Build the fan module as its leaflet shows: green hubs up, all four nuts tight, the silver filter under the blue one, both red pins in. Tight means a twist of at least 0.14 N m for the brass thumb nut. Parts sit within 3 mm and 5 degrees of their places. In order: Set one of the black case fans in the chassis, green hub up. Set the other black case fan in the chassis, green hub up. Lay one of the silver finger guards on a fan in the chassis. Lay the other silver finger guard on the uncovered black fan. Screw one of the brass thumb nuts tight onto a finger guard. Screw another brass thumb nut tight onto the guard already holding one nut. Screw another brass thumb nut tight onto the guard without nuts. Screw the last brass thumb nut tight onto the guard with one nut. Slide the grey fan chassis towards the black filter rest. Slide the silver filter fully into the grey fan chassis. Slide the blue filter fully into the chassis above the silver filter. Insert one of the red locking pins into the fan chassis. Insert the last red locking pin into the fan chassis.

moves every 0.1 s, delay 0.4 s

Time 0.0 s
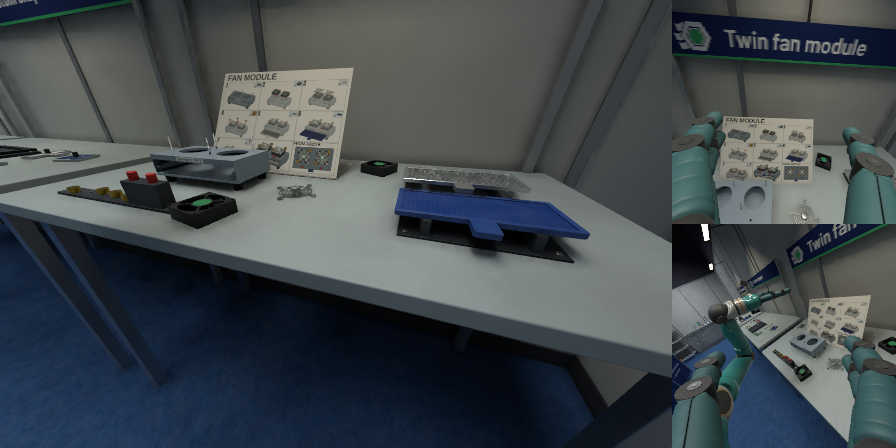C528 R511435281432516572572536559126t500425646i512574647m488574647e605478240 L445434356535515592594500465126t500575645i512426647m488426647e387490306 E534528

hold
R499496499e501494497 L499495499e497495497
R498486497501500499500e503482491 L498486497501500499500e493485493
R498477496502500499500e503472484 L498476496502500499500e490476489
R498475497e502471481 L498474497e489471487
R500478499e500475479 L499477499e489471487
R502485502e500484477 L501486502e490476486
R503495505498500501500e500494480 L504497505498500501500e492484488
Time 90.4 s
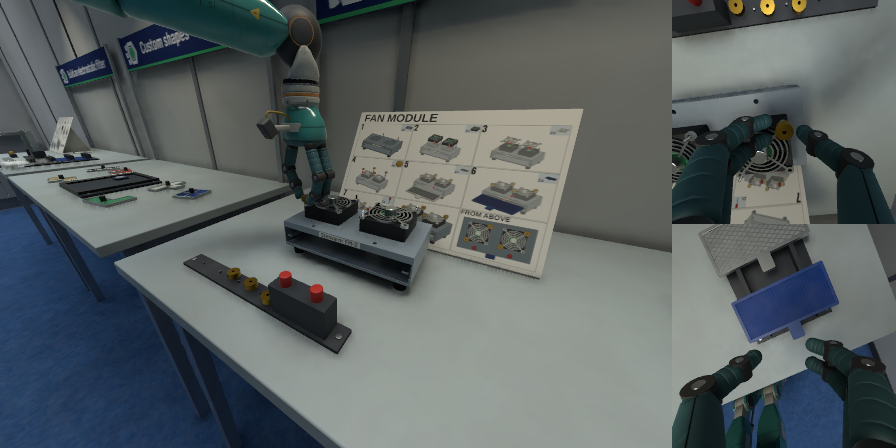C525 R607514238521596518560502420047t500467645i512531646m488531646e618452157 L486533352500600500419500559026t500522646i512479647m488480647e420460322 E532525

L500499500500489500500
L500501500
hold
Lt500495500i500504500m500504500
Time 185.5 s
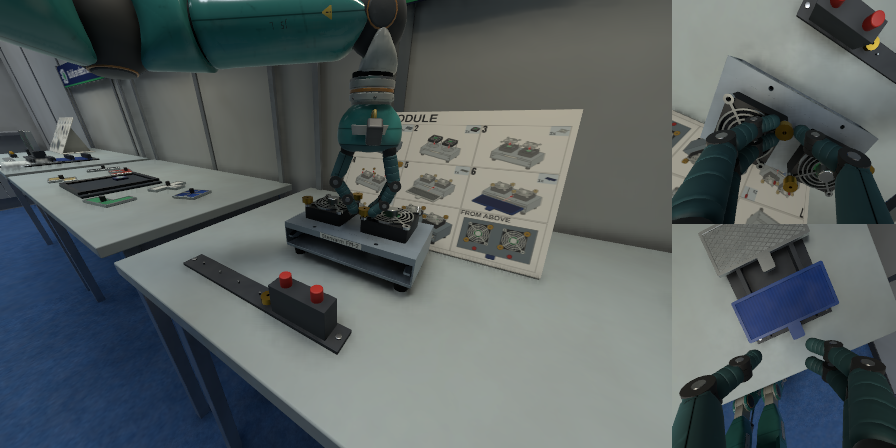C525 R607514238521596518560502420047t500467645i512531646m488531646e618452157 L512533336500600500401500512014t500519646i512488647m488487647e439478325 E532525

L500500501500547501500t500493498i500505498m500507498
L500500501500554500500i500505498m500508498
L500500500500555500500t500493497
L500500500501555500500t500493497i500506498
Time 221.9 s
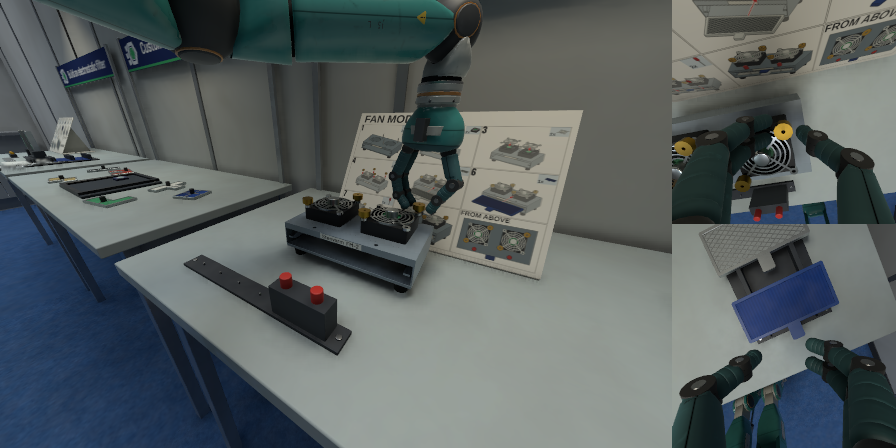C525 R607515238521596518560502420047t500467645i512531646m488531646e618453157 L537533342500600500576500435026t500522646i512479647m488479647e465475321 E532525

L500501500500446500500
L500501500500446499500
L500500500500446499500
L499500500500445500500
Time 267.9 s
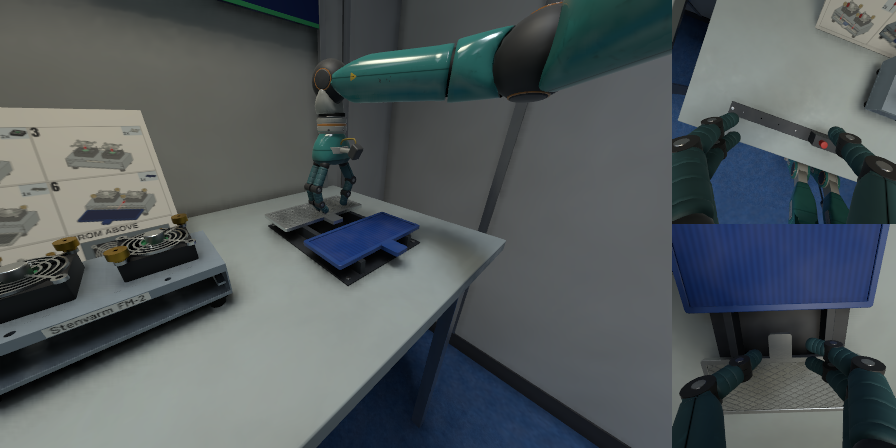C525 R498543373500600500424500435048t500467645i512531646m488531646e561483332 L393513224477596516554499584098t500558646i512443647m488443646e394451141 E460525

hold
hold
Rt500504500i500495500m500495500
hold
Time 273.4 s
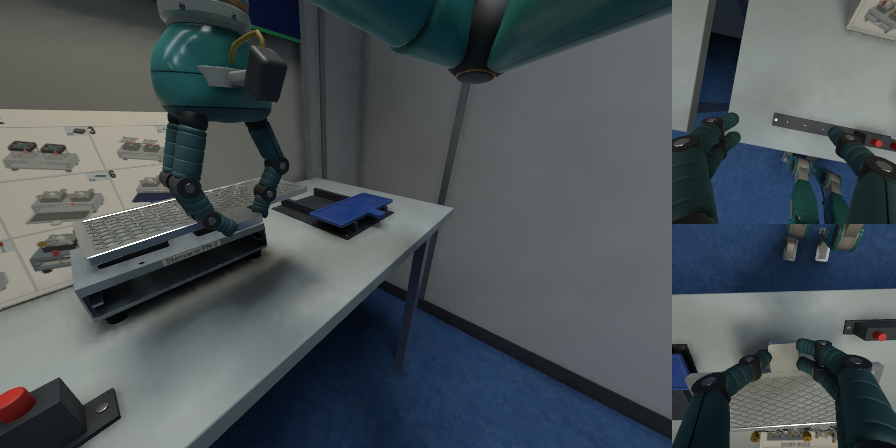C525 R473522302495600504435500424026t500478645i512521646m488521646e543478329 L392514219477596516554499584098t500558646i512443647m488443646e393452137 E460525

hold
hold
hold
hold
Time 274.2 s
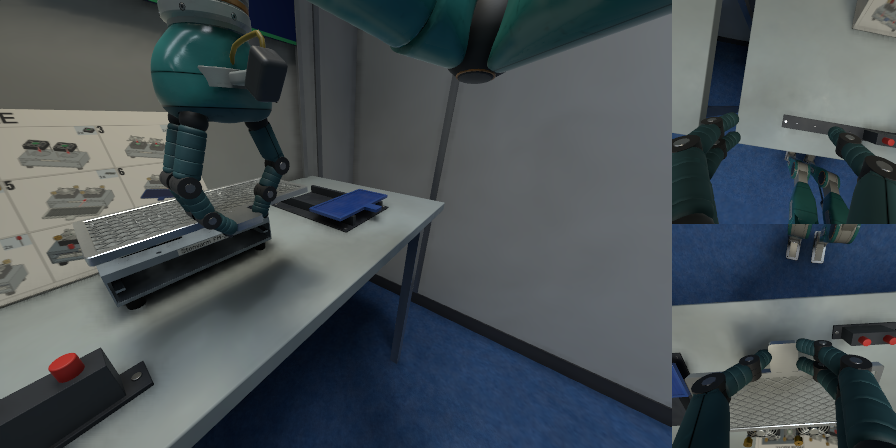C525 R474520306495600504435500424026t500478645i512521646m488521646e543476333 L393512223477596516554499584098t500558646i512443647m488443646e394450140 E460525

R498515501
R496532501
R496543501500499500500
R496544501500499500500
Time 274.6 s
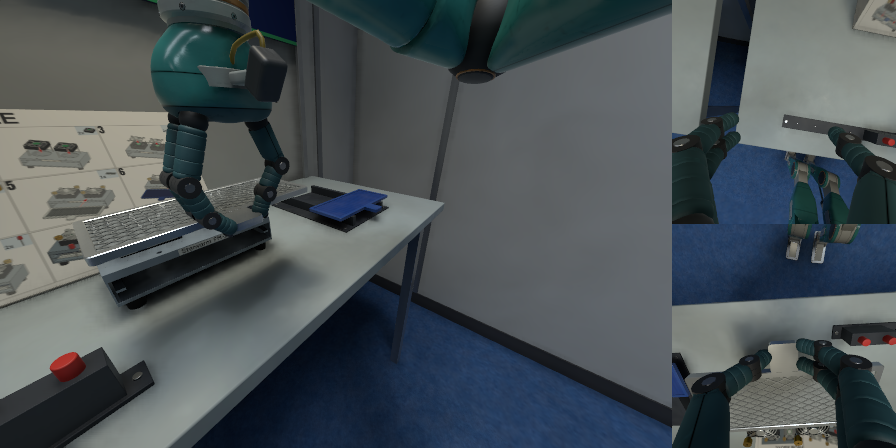C524 R474520306495600504435500424026t500478645i512521646m488521646e543476333 L393512223477596516554499584098t500558646i512443647m488443646e394450141 E460525

R498538500
R500528499
R500522500
R500518500
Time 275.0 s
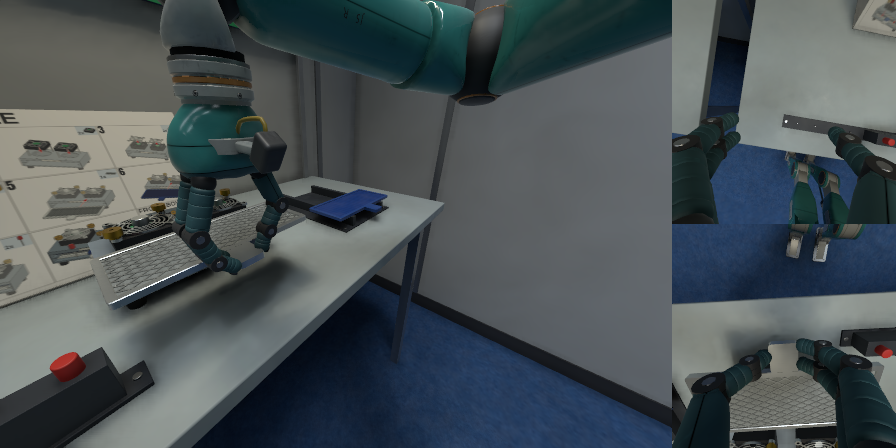C524 R472535306496600504436500424026t500478645i512521646m488521646e543483332 L393512223477596516554499584098t500558646i512443647m488443646e394450141 E460525

R500512500
hold
hold
R500500500
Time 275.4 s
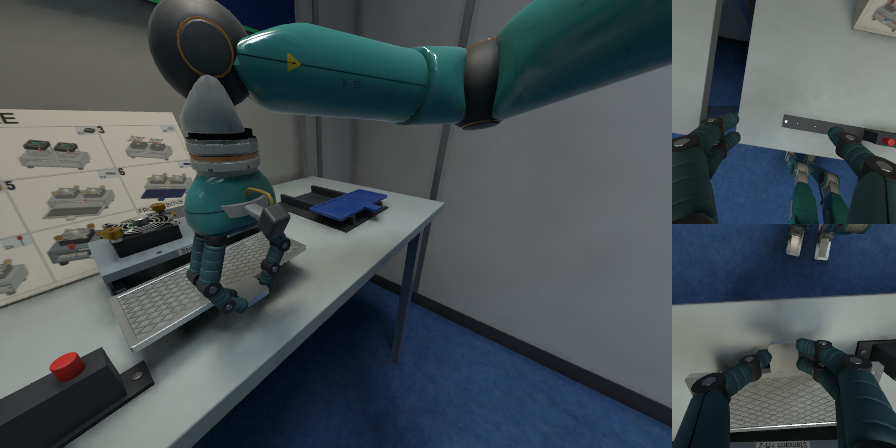C524 R472547306496600504436500423026t500478645i512521646m488521646e544490330 L393512223477596516554499584098t500558646i512443647m488443646e394450141 E460525

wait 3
R500499501
R500500503
R499501505
R499501505499500501500
R499500505
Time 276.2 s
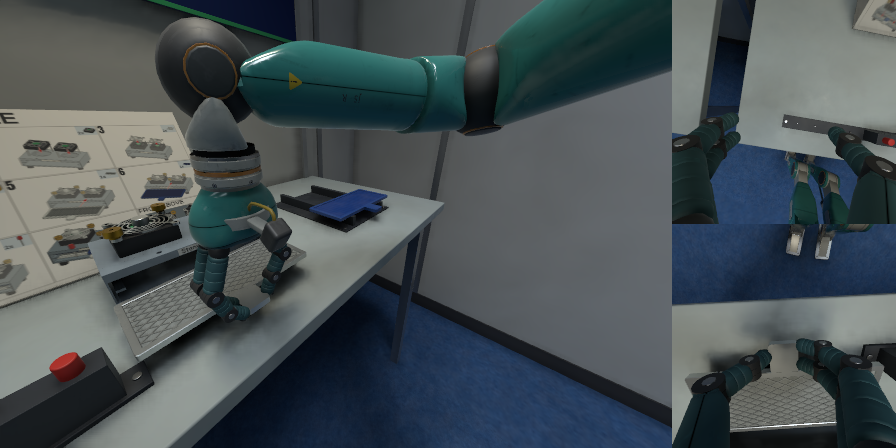C524 R472549306496600504436500423026t500478645i512521646m488521646e544492330 L393512223477596516554499584098t500558646i512443647m488443646e394450141 E460525

R499500505
R498500504
R497500503
R496500503
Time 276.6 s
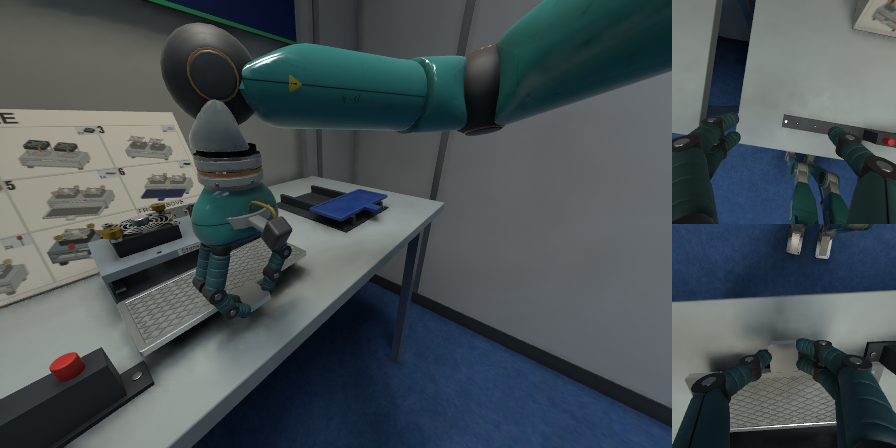C524 R471549308495600503436499423026t500478645i512521646m488521646e545492330 L393512223477596516554499584098t500558646i512443647m488443646e394450141 E460525

R496500503
R496500503
R496500503
R496499503
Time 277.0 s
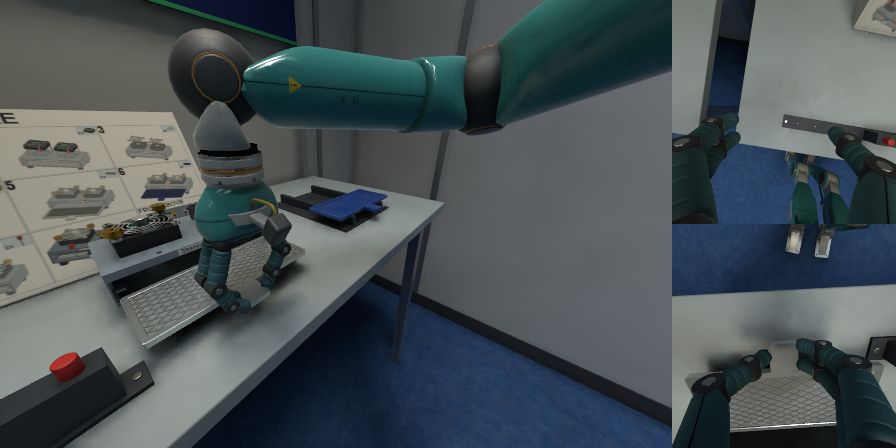C524 R471550310495600503436499423026t500478645i512521646m488521646e545491330 L393512223477596516554499584098t500558646i512443647m488443646e394450141 E460525

R496499504
R497500503
Rt500524490m500478491
hold
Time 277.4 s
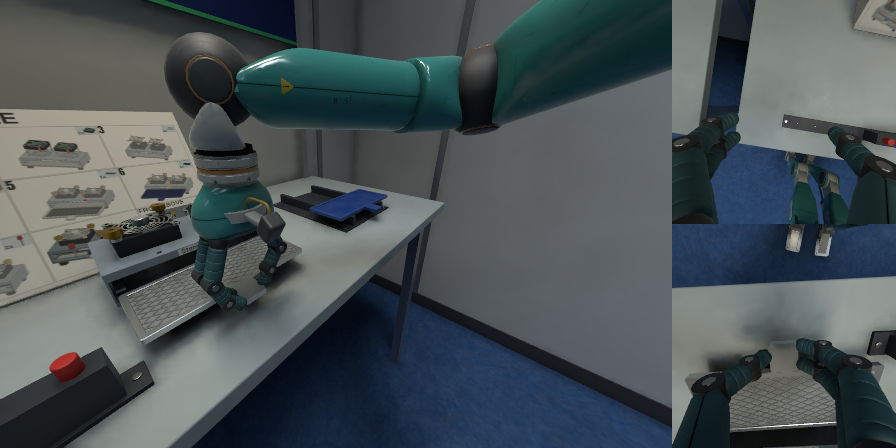C524 R469550311495600503436499423026t500478645i512521646m488521646e544491330 L393512223477596516554499584098t500558646i512443647m488443646e394450141 E460525

R500499500
hold
R496500503
R490500508
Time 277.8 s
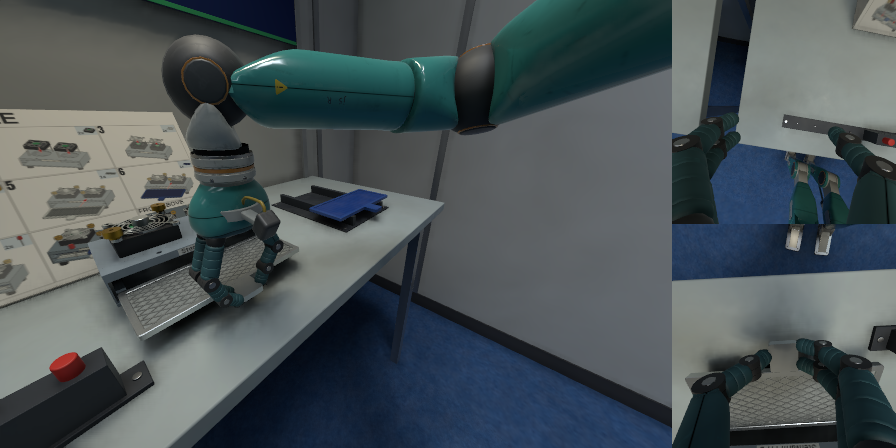C524 R468550312495600503436499423026t500478645i512521646m488521646e543491329 L393512223477596516554499584098t500558646i512443647m488443646e394450141 E460525

R486500512
R485500513
R485500512
R484500512
R484501513
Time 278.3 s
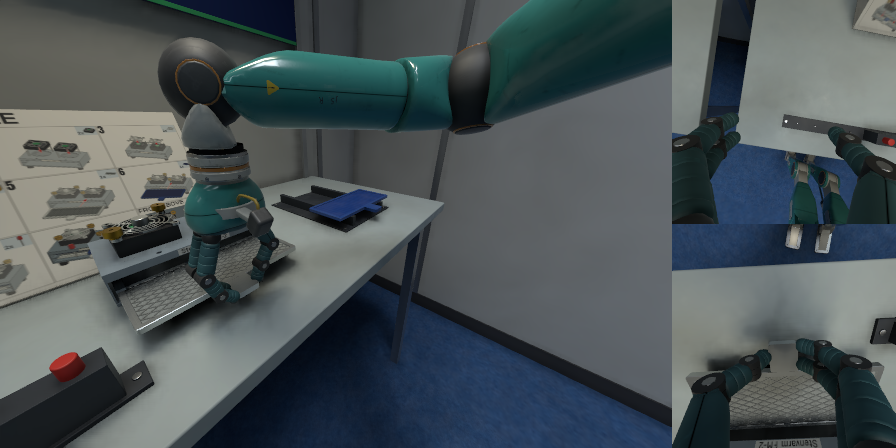C524 R464550315495600503436499423026t500478645i512520646m488521646e540491329 L393512223477596516554499584098t500558646i512443647m488443646e394450141 E460525

R484501513500501501500
R485500512
R486500511
R490500508
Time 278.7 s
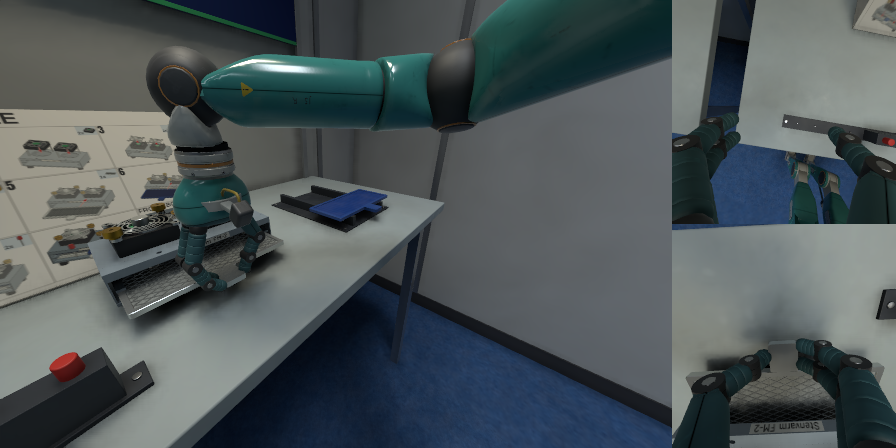C524 R457550321495600503436499423026t500478645i512520646m488521646e534491328 L393512223477596516554499584098t500558646i512443647m488443646e394450141 E460525

R495500504
hold
R500500501
hold
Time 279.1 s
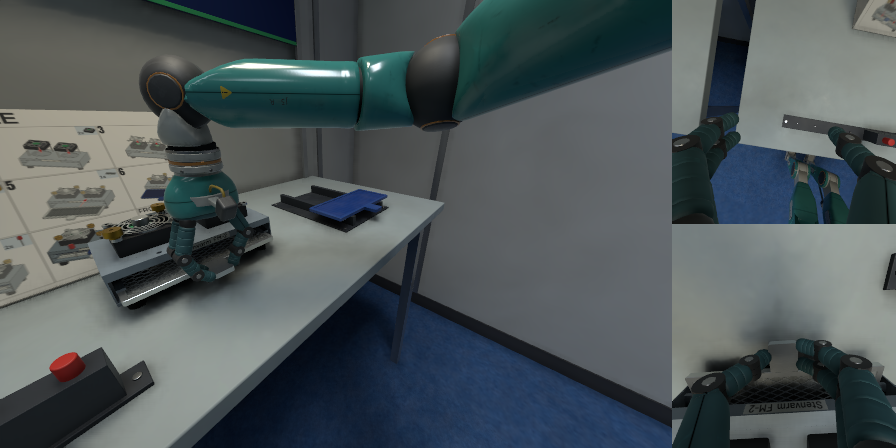C524 R451550326495600503435499424026t500478645i512520646m488521646e529490326 L393512223477596516554499584098t500558646i512443647m488443646e394450141 E460525

hold
R500499500
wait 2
R500500500t500513496i500489497m500489496
Rt500501500i500499500m500499500
Rt500499500i500501500m500501500
Rt500498500i500503500m500503500
Rt500497500i500504500m500504500
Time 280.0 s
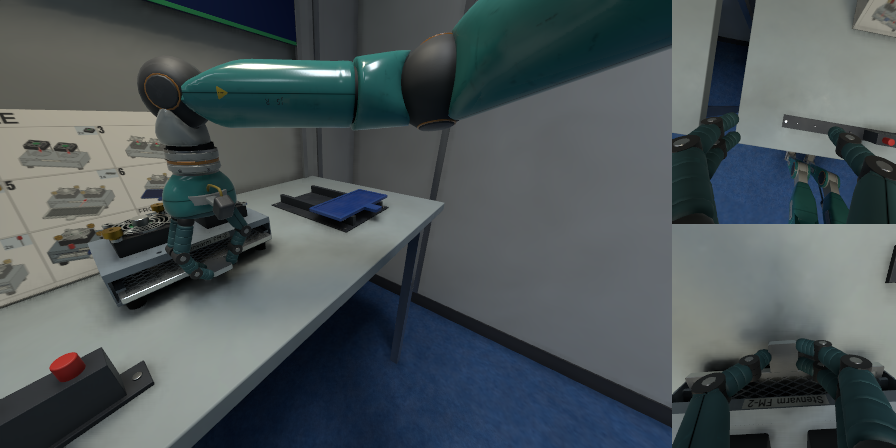C524 R451550326495600503435499424026t500477645i512520646m488521646e529490326 L393512223477596516554499584098t500558646i512443647m488443646e394450141 E460525

Rt500494500i500508500m500507500
Ri500506500
hold
hold
Ri500501500
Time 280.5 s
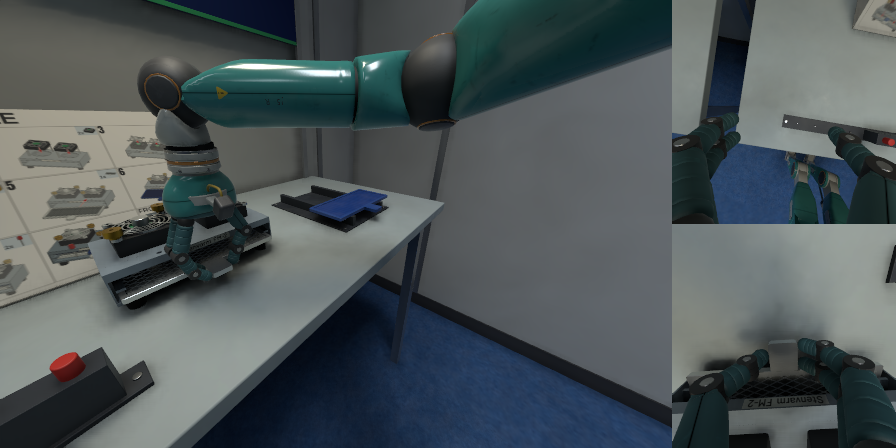C524 R451550326494600503435499424034t500474646i512524647m488524647e529490326 L393512223477596516554499584098t500558646i512443647m488443646e394450141 E460525

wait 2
R507500494
R519500485
R527501487503500503500
R528502499508499508500
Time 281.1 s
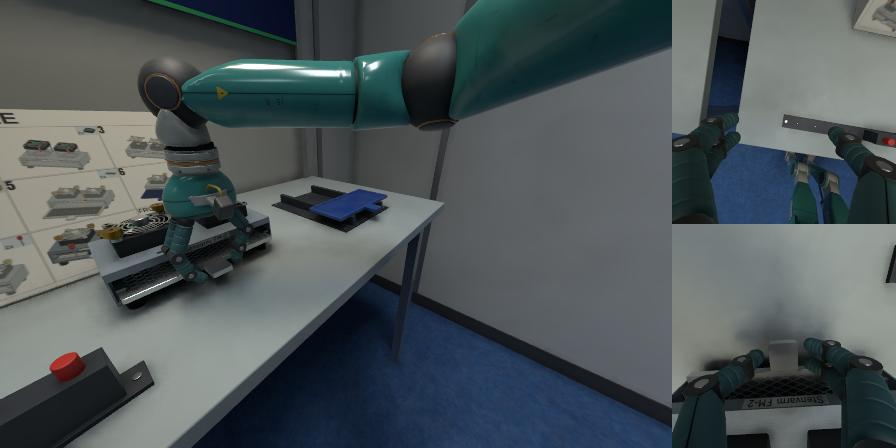C524 R451550326494600503435499424044t500469646i512530647m488529647e529490326 L393512223477596516554499584098t500558646i512443647m488443646e394450141 E460525

R521502509509499510500
R511502512508500508500
R500502513505500505500
R491501513
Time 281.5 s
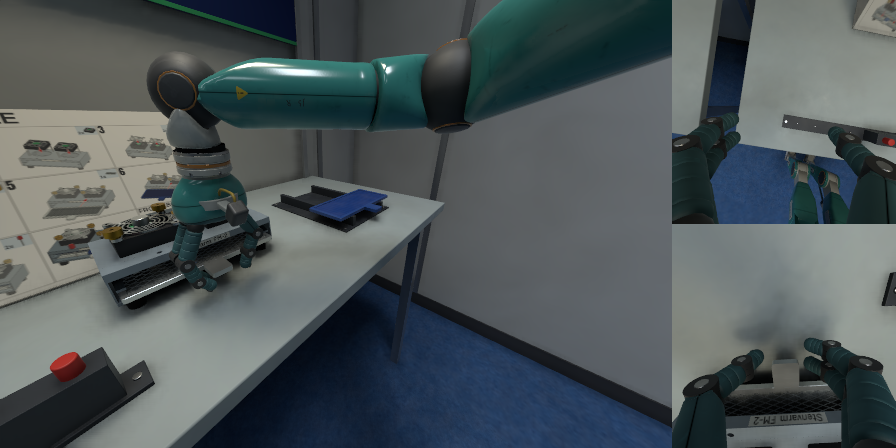C524 R459550322491599507435499424044t500469646i512530647m488530647e541491329 L393512223477596516554499584098t500558646i512443647m488443646e394450141 E460525

R487500512
R487500509
R490500508e491496500
R493500506
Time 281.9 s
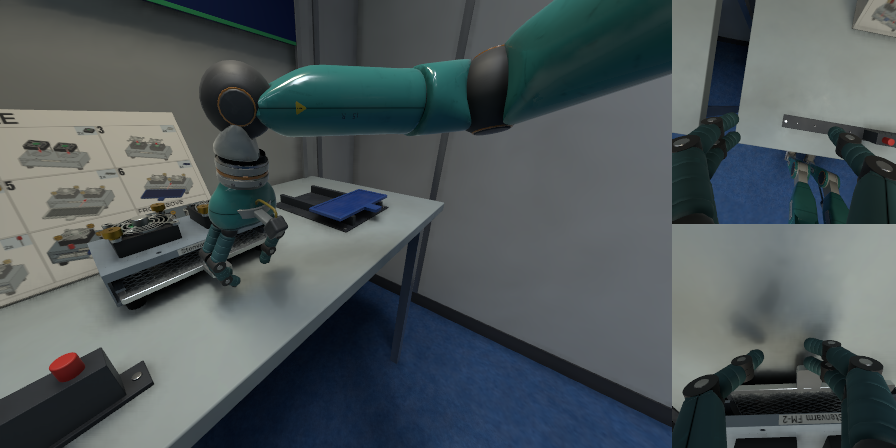C524 R463551327481597516436500423044t500469646i512530647m488530647e547491330 L393512223477596516554499584098t500558646i512443647m488443646e394450140 E460525

R496500503m500501500
hold
hold
R507497496t500498500i500502500m500503500
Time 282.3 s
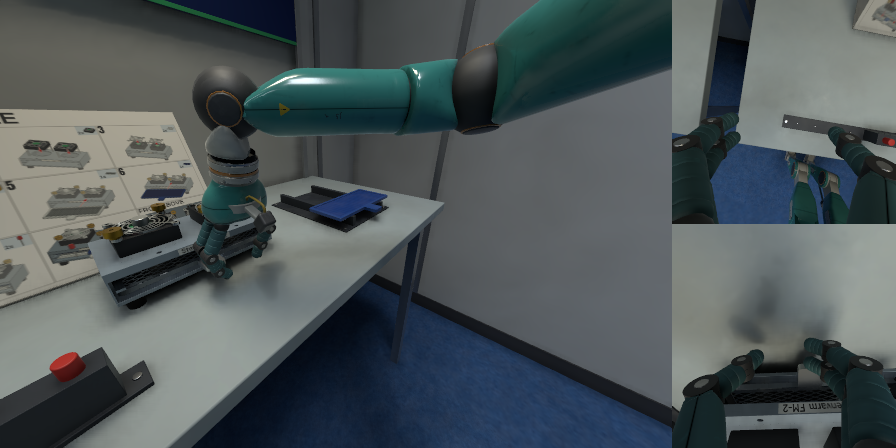C524 R458551331481597516436500423044t500469646i512530647m488530647e543491330 L393512223477596516554499584098t500558646i512443647m488443646e394450141 E460525

R515494494
R521490504501500500500
R524488517502500500500
R529488527504500500500
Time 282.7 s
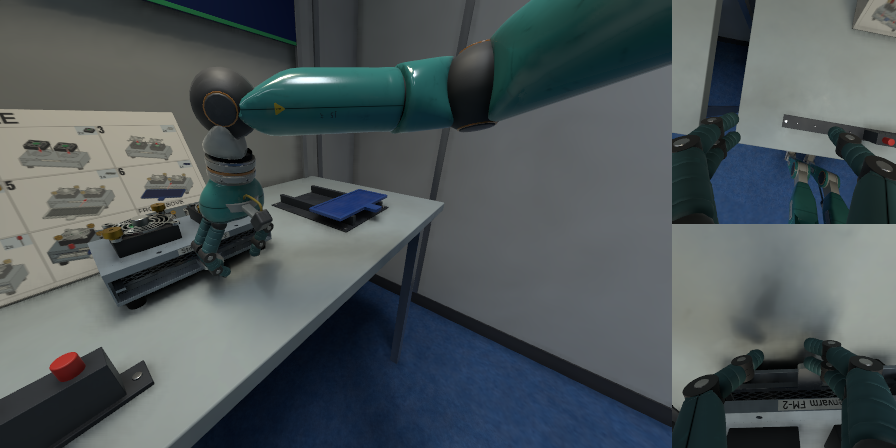C524 R457551332480597516436500423044t500469646i512530647m488530647e543490330 L393512223477596516554499584098t500558646i512443647m488443646e394450141 E460525

R533489532506501501500
R535490533507501501500
R536492533507501500500
R535492534506500499500e532482498
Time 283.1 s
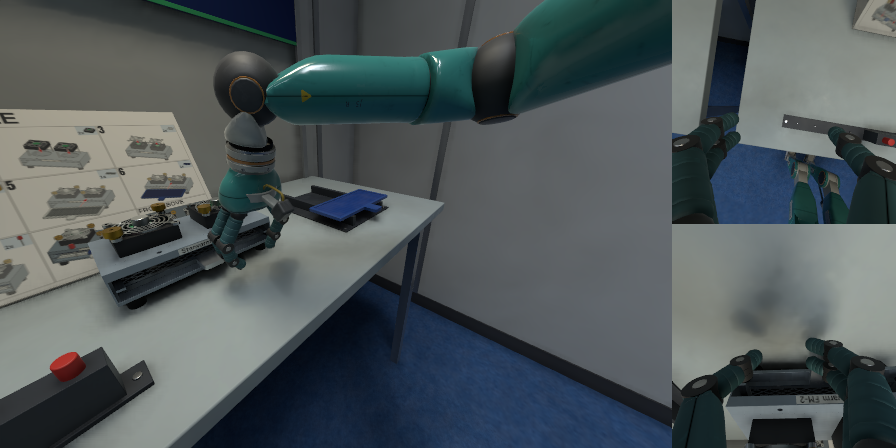C524 R465547334480596518436501423048t500467646i512531647m488532647e551488331 L393512223477596516554499584098t500558646i512443647m488443646e394450141 E460525

R535493534503500498500
R535494534499500497500
R535495534495500495500
R535495535491500493500
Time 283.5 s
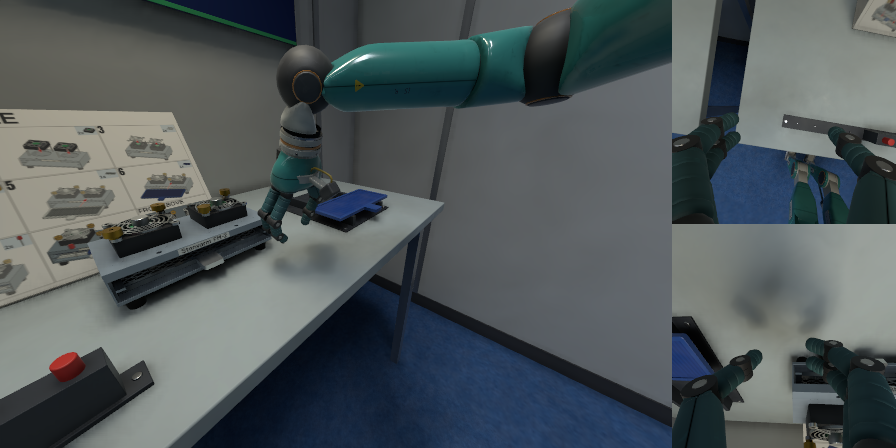C524 R480543348480594527435508424048t500467646i512532647m488532647e567482332 L393512223477596516554499584098t500558646i512443647m488443646e394450140 E460525

R534495535488500493500
R534496535487500493500
R534498535487500493500
R533499534489500494500
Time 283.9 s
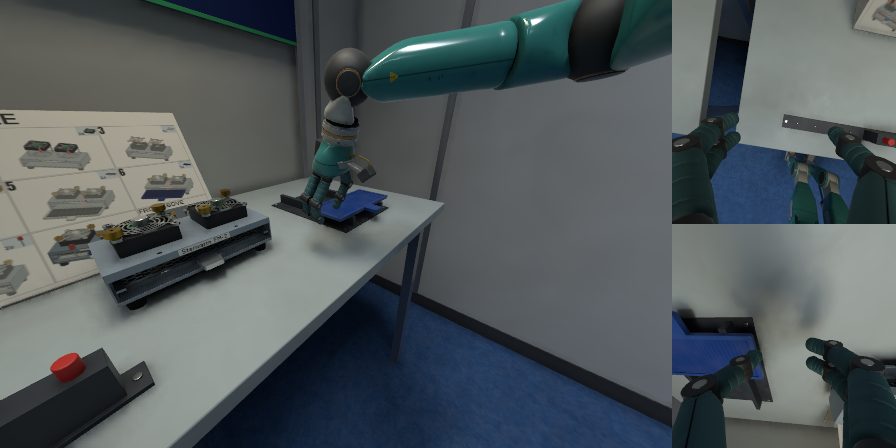C524 R496540363484595527436511424048t500467646i512532647m488532647e577476330 L393513223477596516554499584098t500558646i512443647m488443646e394450141 E460525

R531501531492500495500
R524504523495500497500
R515507514
R507505507
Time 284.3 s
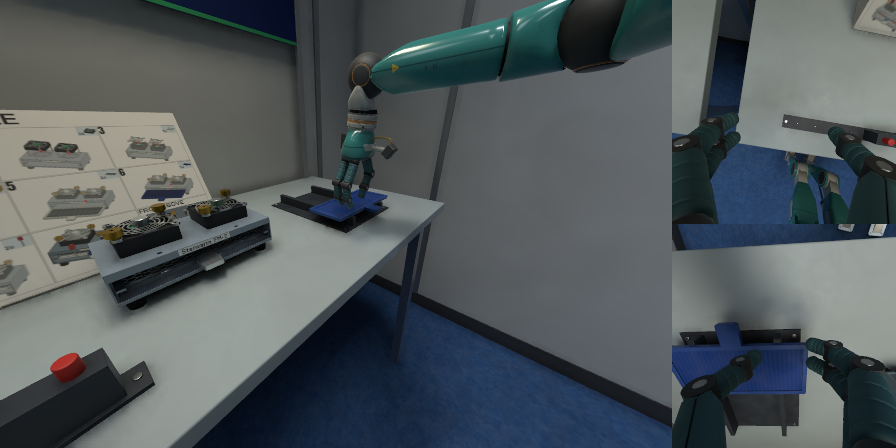C524 R512539379495599509436503423048t500467646i512532647m488532647e575474331 L393513223477596516554499584098t500558646i512443647m488443646e394450141 E460525

R502502503
R500501501
hold
hold
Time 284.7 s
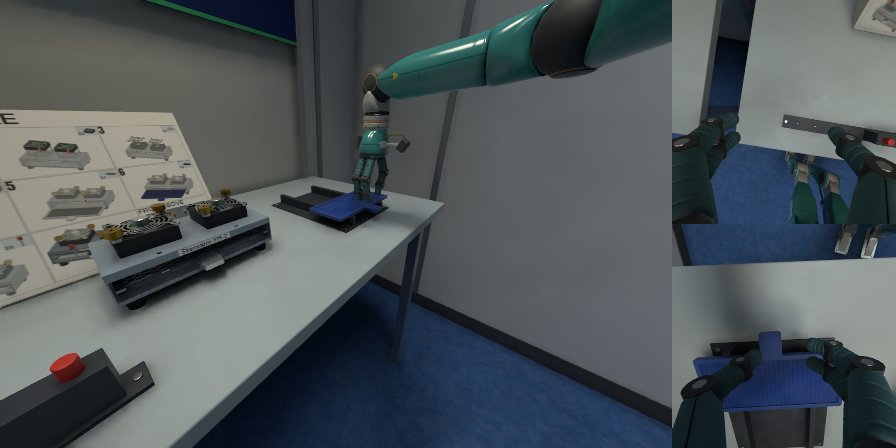C524 R522540389499600500436499423048t500467646i512532647m488532647e570475332 L393512223477596516554499584098t500558646i512443647m488443646e394450140 E460525

hold
R504506504
R507513508
R505516507
R503516504
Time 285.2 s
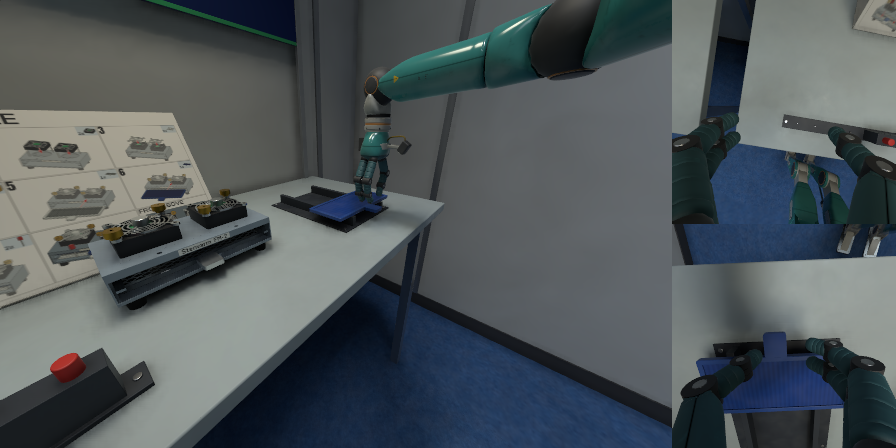C524 R523541390500600500436500423048t500467646i512532647m488532647e570476332 L393512223477596516554499584098t500558646i512443647m488443646e394450141 E460525

R501514501
R500510500
R500505500
hold
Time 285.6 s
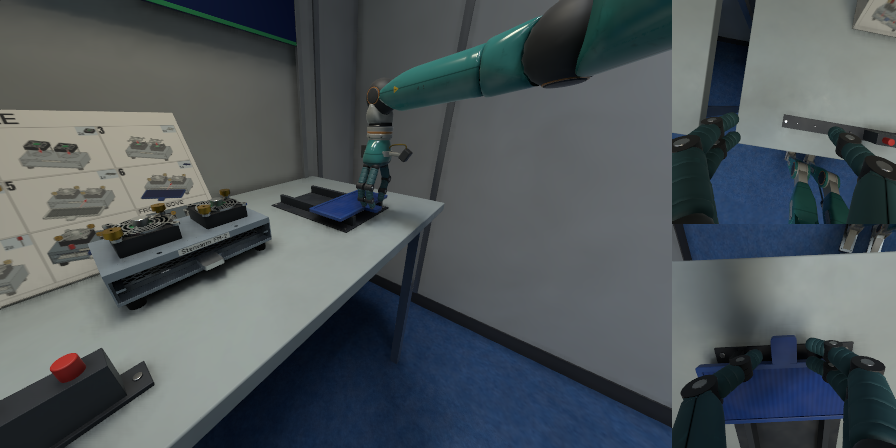C524 R525546392500600500436500423048t500467646i512532647m488532647e569478332 L393513223477596516554499584098t500558646i512443647m488443646e394450141 E460525

hold
hold
Rt500505500i500495500m500495500
hold
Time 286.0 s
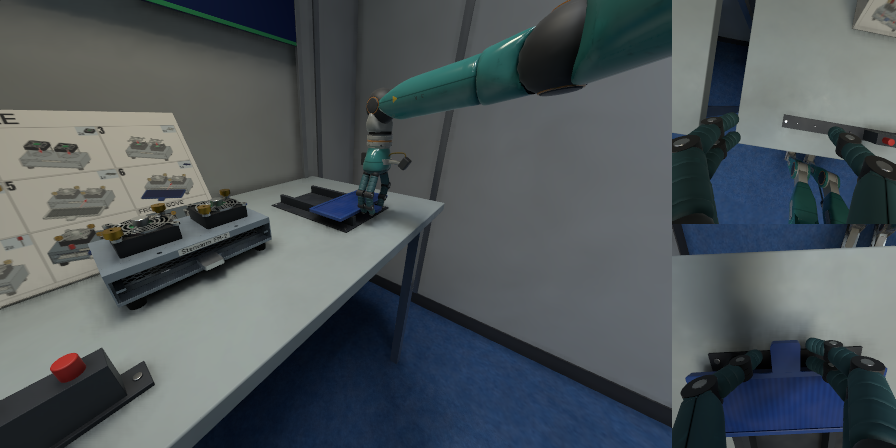C524 R525550392500600500436500423048t500467646i512532647m488532647e568480332 L393512223477596516554499584098t500558646i512443647m488443646e394450141 E460525

Rt500505500i500495500m500495500
Rt500505500i500495500m500495500
Rt500505500i500495500m500495500
Rt500505500i500495500m500495500
Rt500505500i500495500m500495500
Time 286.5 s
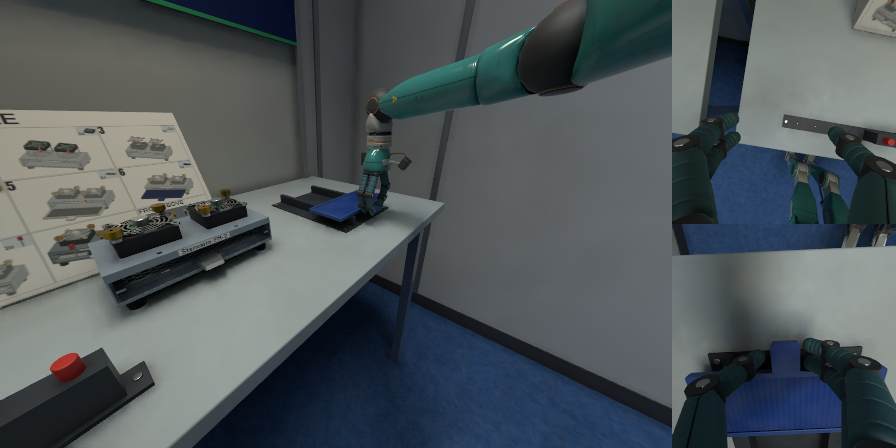C524 R525550392500600500436500423040t500471646i512528647m488529647e568480332 L393512223477596516554499584098t500558646i512443647m488443646e394450141 E460525

Rt500501500i500499500m500495500
Rt500505499i500496499m500496499
Rt500515494i500488496m500489496
Rt500525489i500481493m500482493
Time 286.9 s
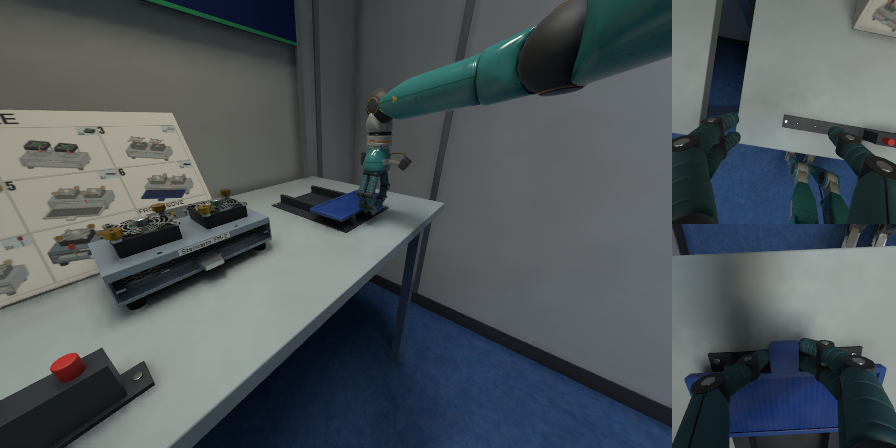C524 R525550392500600500436500423030t500476646i512523647m488523647e568480332 L393512223477596516554499584098t500558646i512443647m488443646e394450141 E460525

Rt500527487i500480492m500480492
R500494499i500479492
R499484498t500526488
R494479491501499500500
R486482478502499501500t500525489
R480487467505500502500
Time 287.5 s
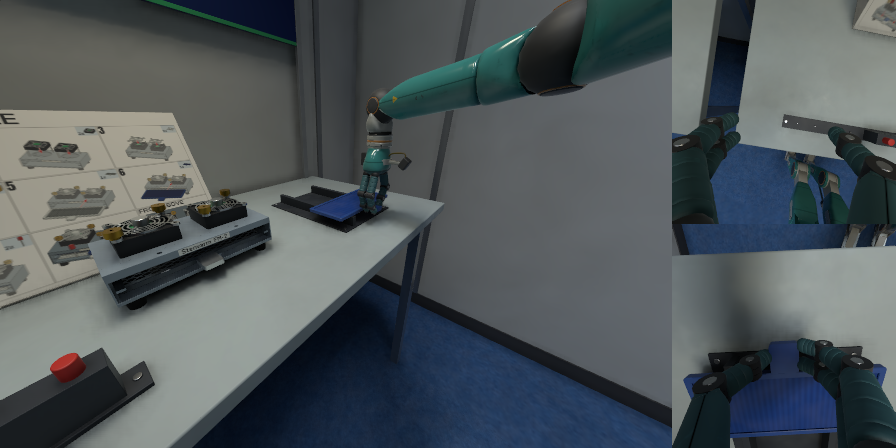C524 R525550392500600500436500423026t500479645i512521646m488521646e568480332 L393513223477596516554499584098t500558646i512443647m488443646e394450141 E460525

R476490460509501504500
R475491456511501506500
R475492454512500507500
R474494454511500507500
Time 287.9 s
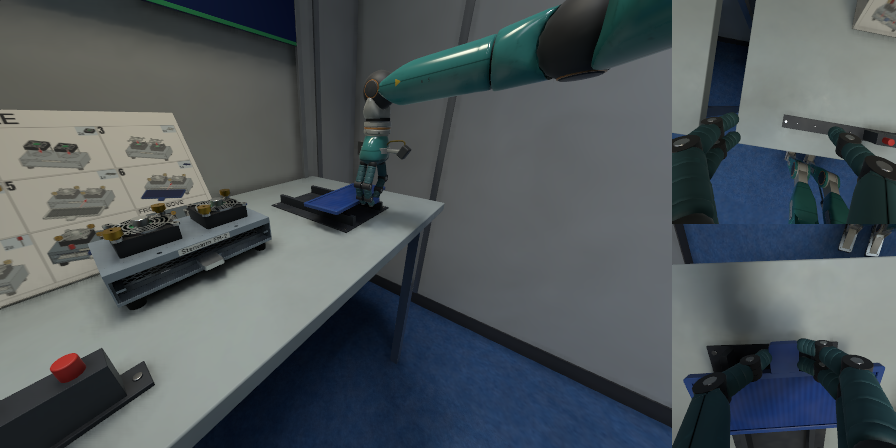C524 R520541384498600504437502422026t500479645i512521646m488521646e575475331 L393513223477596516554499584098t500558646i512443647m488443646e394450140 E460525

R473495455509500506500e504496499
R473495456507500504500
R473495456503500502500
R472495456499500501500
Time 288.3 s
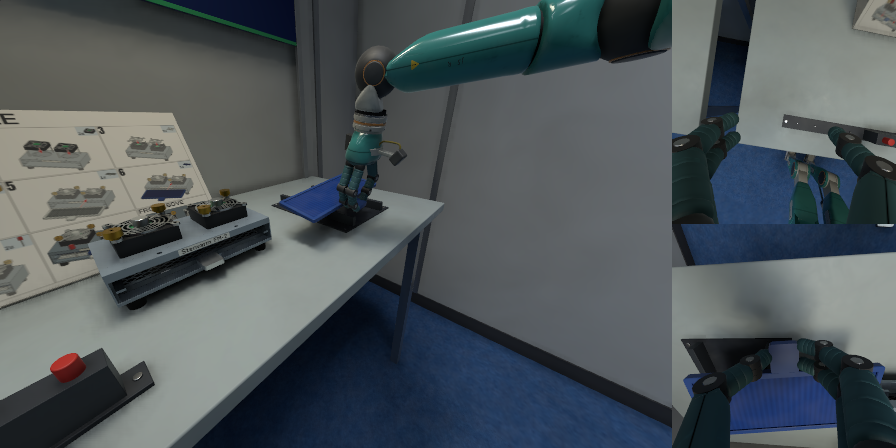C524 R510538367490597520436509424026t500479645i512521646m488521646e584472329 L393512223477596516554499584098t500558646i512443647m488443646e394450141 E460525

R472496456495500499500
R472497456492500496500
R472497457489499495500e460508507
R472498457489499495500
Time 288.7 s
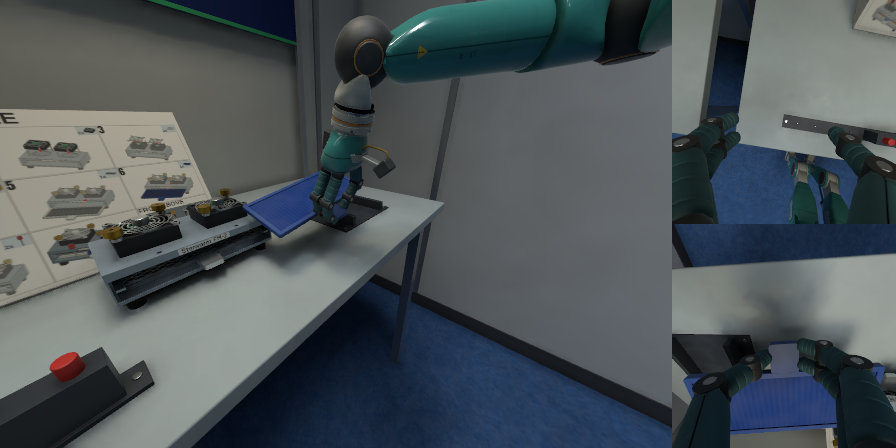C524 R498536347485595528435512425026t500479645i512521646m488521646e582472329 L393512223477596516554499584098t500558646i512443647m488443646e394450141 E460525

R473498457489500495500
R474500459491500496500
R477501463495500498500
R483507473497500499500
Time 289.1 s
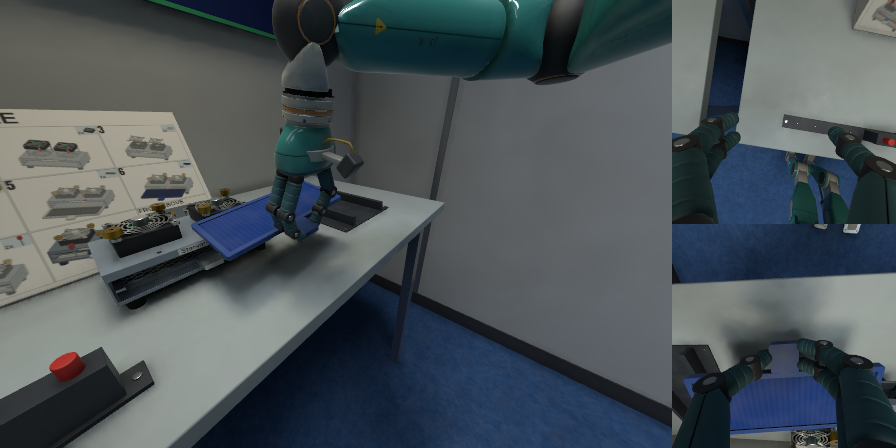C524 R485535328490598515436506423026t500479645i512521646m488521646e567477333 L393512223477596516554499584098t500558646i512443647m488443646e394450141 E460525

R492514487
R498519496
R500519500
R500515500
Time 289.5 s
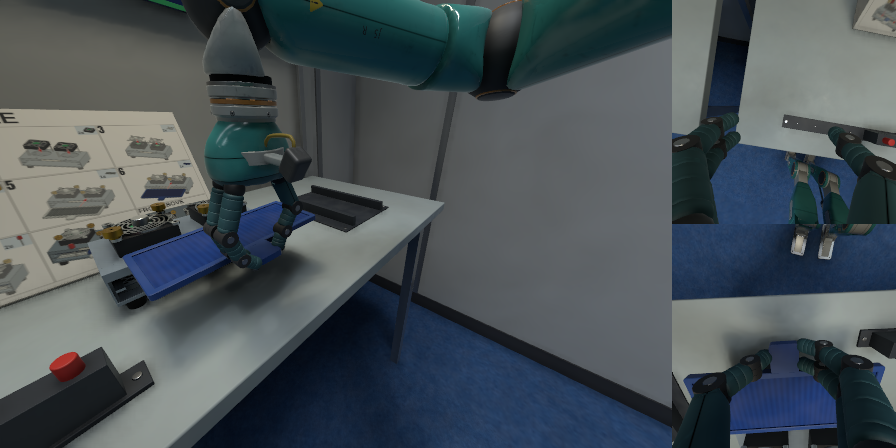C524 R474536310496600504436500423026t500479645i512521646m488521646e547482332 L393512223477596516554499584098t500558646i512443647m488443646e394450141 E460525

R500508499
hold
R500500500
hold
